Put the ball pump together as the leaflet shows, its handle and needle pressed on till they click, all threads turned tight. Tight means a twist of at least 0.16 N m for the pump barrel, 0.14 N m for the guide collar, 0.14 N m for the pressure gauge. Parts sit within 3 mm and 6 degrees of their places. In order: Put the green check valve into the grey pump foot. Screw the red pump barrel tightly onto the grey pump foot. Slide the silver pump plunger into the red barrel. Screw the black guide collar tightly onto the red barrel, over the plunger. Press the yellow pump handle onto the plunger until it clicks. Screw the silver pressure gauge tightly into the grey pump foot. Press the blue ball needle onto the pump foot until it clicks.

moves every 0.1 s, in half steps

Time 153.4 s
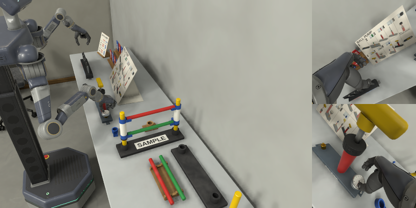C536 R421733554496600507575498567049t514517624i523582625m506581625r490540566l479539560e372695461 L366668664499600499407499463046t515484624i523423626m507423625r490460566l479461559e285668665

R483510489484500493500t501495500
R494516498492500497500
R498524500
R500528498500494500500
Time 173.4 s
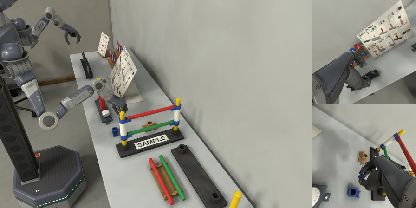C536 R444721531500600500599500511009t515532624i524556625m506555625r490542556l478542551e365695475 L346668668499600500407499463046t515484624i523423626m507423625r490460566l479461559e266668670

R405464506e458518493
R399472518e462520500
R398480530e465522512
R402486538e471524520
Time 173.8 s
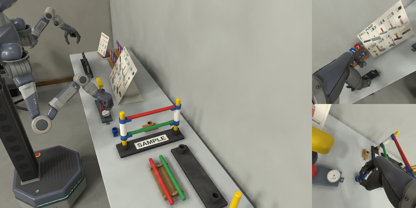C536 R426715533500600500599500511009t515532624i524556625m506555625r490542556l478542551e356700476 L346668668499600500407499463046t515484624i523423626m507423625r490460566l479461559e266668670

R403492546e476522527
R407498554500496502500e482520529
R410504561500488502500e488514525
R414508565500480502500e495510522
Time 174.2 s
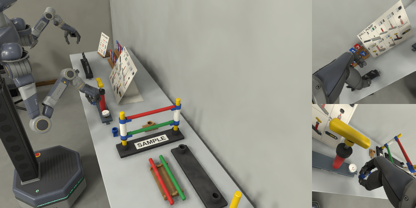C536 R403714546500600500599500515009t515532624i524556625m506555625r490542556l478542551e351704481 L346668669499600499407499463046t515484624i523423626m507423625r490460566l479461559e266668670

R422512569500474500500
R429516576500474500500
R437518582500474502500
R447522587500474502500
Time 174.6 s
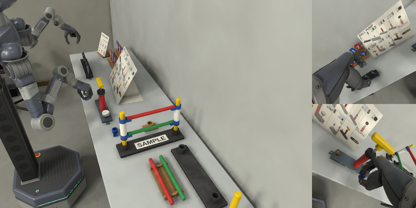C536 R387717563500600499594500534009t515532624i524556625m506555625r490542556l478542551e352707489 L346668668499600500407499463046t515484624i523423626m507423625r490460566l479461559e266668670

R462524594500476500500e525506556
R480526597502476500500e543496555
R508528595502474500500e559486548
R535526590502474500500e567476544
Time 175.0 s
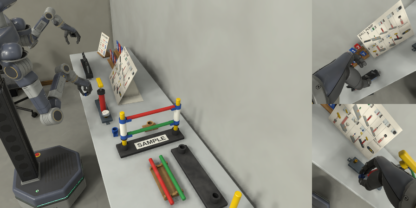C536 R383723584500600499586501551009t515532624i524556625m506555625r490542556l478542551e360706500 L346668669499600500407499463046t515484624i523423626m507423625r490460566l479461559e266668671

R557520578502476500500e566468534
R570516562502476500500e557466523
R566512540504482500500e541474513
R549512521504488498500
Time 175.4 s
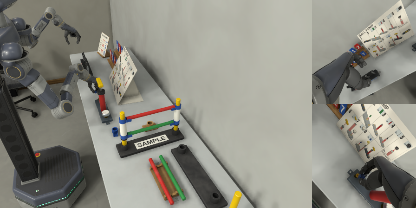C536 R395727598499600498577502564009t515532624i524556625m506555625r490542556l478542551e373700507 L346668669499600499407499463046t515484624i523423626m507423625r490460566l479461559e266668670

R526520508502494498500
R508526500
R500520496
R500506496
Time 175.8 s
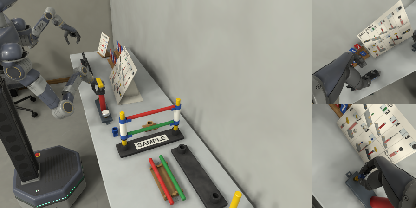C536 R399732600500600499574501567009t515532624i524556625m506555625r490542556l478542551e372700506 L346668669499600499407499463046t515484624i523423626m507423625r490460566l479461559e266668670

hold
Rt500516495m500492496r500501499
hold
hold
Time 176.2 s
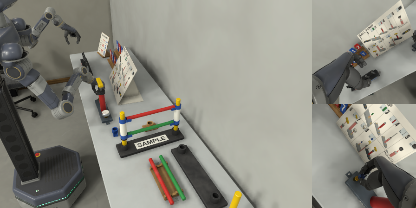C536 R399732600500600499575501567009t514532624i524556625m506555625r490543556l478542550e372700506 L346668669499600499407499463046t515484624i523423626m507423625r490460566l479461559e266668671

R500510496
R500518496
R500518496
R500516498
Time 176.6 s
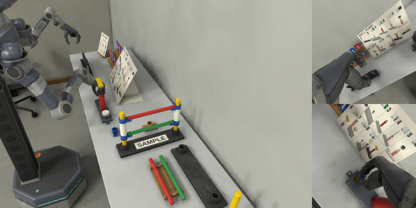C536 R400735600500600499575501567009t514532624i524556625m506555625r490543555l478542550e371701506 L346668669499600499407499463046t515484624i523423626m507423625r490460566l479461559e266668671

R498514498
R498512498
hold
Rt502516495i499492497
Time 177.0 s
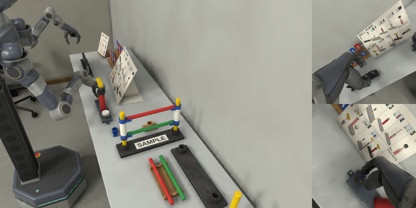C536 R400738600500600499575501567009t514532624i524556625m506555625r490543555l478542550e370701505 L346668669499600499407499463046t515484624i523423626m507423625r490460566l479461559e266668671

hold
hold
R498502498
Rt501512497i498494498m500494497
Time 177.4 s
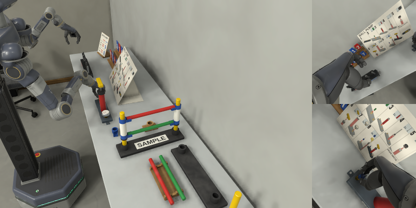C536 R400738600500600499575500567008t515532624i525556625m506555625r490543555l478542550e370702505 L346668669499600499407499463046t515484624i523423626m507423625r490460566l479461559e266668671

R500502498t500504499i499498499m500498499
Rt500499500i500501500m500501500
Rt500498500i500502500m500502500
Rt500497500i500503500m500503500
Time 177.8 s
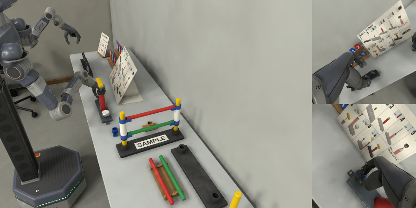C536 R400738600500600499575501567012t514530624i525558625m507557626r490543555l478542550e370702505 L346668669499600499407499463046t515484624i523423626m507423625r490460566l479461559e266668671

Rt500496500i500504500m500504500
Rt500495500i500508500m500509500r500499504l500498504
Rt501499500l500499503
Rt501501500r500498507l501498505
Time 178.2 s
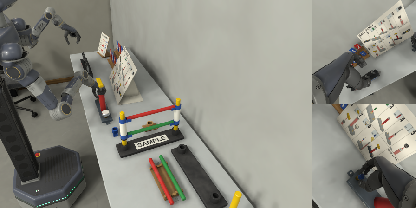C536 R400738600500600499575501567025t514525624i524565625m507565626r490542559l478541553e370702505 L346668669499600499407499463046t515484624i523423626m507423625r490460566l479461559e266668671

Ri499501500m500501500r500499503l501499502
R498498496r500500502l500500502
R496490496r500500502l500500502
R494482494
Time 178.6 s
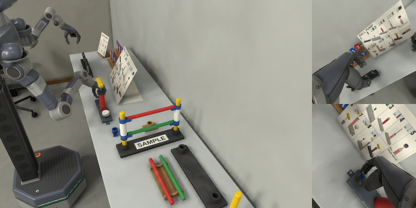C536 R400738600500600499575501567024t515527624i524566625m507567626r490541562l478540556e370702505 L346668669499600499407499463046t515484624i523423626m507423625r490460566l479461559e266668671

R494480494r500500502
R492484492r500500502l500500502
R489490487e498500492
R483498485e493502488
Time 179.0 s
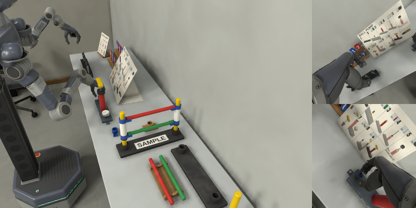C536 R398734598500600499575500567024t515527624i523566625m507566626r490541565l478539559e369702504 L346668669499600499407499463046t515484624i523423626m507423625r490460566l479461559e266668671

R485500487r500500501l501500501
R491502491
R496502494
R498504496
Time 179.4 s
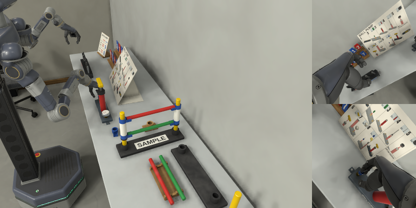C536 R396735596500600499575500567024t515527624i523566625m507566626r490541566l479539560e368702503 L346668669499600499407499463046t515484624i523423626m507423625r490460566l479461559e266668670

R498510496
R496516494
R494524492i500501500
R493532490
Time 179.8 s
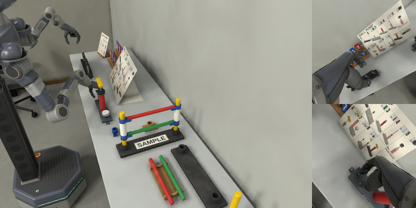C536 R396735596501600501574498567023t515527624i523565625m506566625r490541566l479539560e366703502 L346668669499600499407499463046t515484624i523423626m507423625r490460566l479461559e266668670

R493538490
R493542488i501501501
R491542487
Ri500501502m499501501
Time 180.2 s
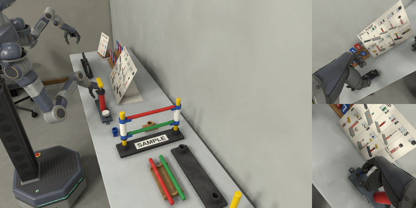C536 R396736596503600503574495567024t515527624i524566624m507567624r490541566l479539560e364704501 L346668669499600499407499463046t515484624i523423626m507423625r490460566l479461559e266668670

Ri500501502
R493542490m499500502
hold
R496530492
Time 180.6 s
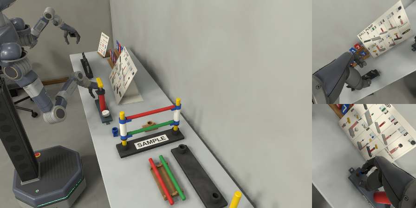C536 R396736596504600504574495567024t515527624i523567625m506567625r490541566l479539560e363704500 L346668668499600500407499463046t515484624i523423626m507423625r490460566l479461559e266668670

R498520494
R500508498492500508500
R500500498i501501501
R500496498
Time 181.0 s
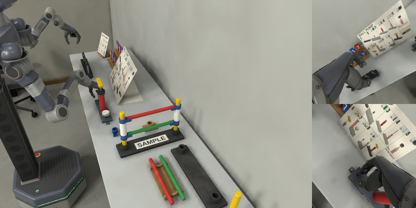C536 R396735596501600501574499567024t515527624i524566626m506566626r490541566l479539560e366703502 L346668669499600499407499463046t515484624i523423626m507423625r490460566l479461559e266668671

R500496498
R502496502
R506496504i500500499m501500499
R511500509
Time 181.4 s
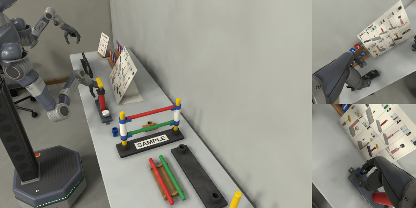C536 R397735597500600500574501567024t515527624i524567626m506567626r490541566l479539560e368702503 L346667669499600499407499463046t515484624i523423626m507423625r490460566l479461559e266668670

R515504513
R511514509
R504522502
R500520498
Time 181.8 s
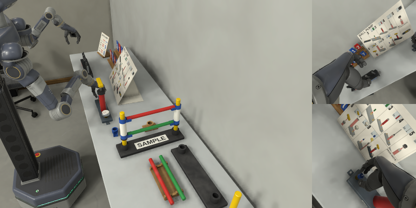C536 R399738599500600499574501567024t515527624i524567625m507567625r490541566l479539560e369702505 L346668669499600499407499463046t515484624i523423626m507423625r490460566l479461559e266668670

R498510498
R500504498
hold
hold
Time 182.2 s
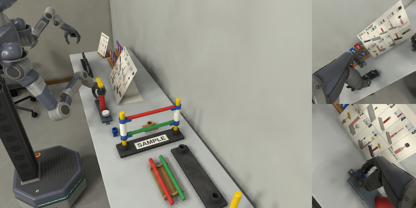C536 R399739599500600499574501567024t515527624i524567625m507567625r490541566l479539560e368702505 L346668669499600499407499463046t515484624i523423626m507423625r490460566l479461559e266668670

Rt500504500i499495500m500496500
Rt500505500m500495500
Ri500495500m500495500
Rt500504500i500495500m500495500
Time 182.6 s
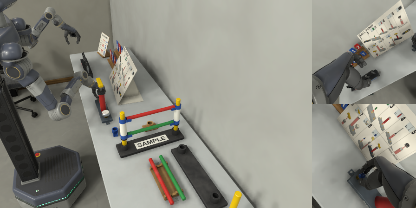C536 R399739599500600500574501567015t515531624i524562625m507562625r490541566l479539560e369702505 L346668669499600499407499463046t515484624i523423626m507423625r490460566l479461559e266668670

Rt500504500i500495500m500495500
Rt500502500m500494500
Rt500505499i499497499m499498499
Rt501513495i499493497m499495496r500500497l500500498
Rt502516494i498492497m499494496
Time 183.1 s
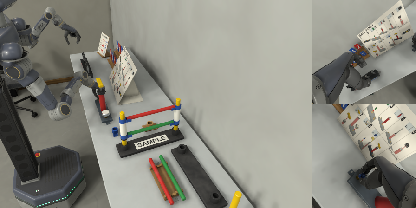C536 R399739599500600499574501567010t515534624i524559625m506558625r490541565l479540558e369702505 L346668669499600499407499463046t515484624i523423626m507423625r490460566l479461559e266668670

Rr500500497l501500497
Rt502516495i498491497m500492497r500500497
Rr500500497l501500498
Ri499490497r500500497l500500498
